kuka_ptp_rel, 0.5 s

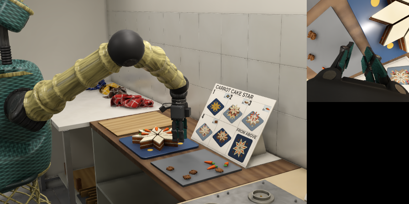R joints 144 51 25 114 -66 -62 -90, 660 -369 95, 0 1 -100, 78 63 1, 34. Torso joints 591. Base. Camera -272 -1744 677, 49 84 -25, 86 -51 -4

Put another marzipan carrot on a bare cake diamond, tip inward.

PTP_REL {A1 -0.24, A2 4.88, A3 -4.85, A4 -9.01, A5 -0.34, A6 -1.28, A7 0.32}
SET_torso({t1 -1.2})
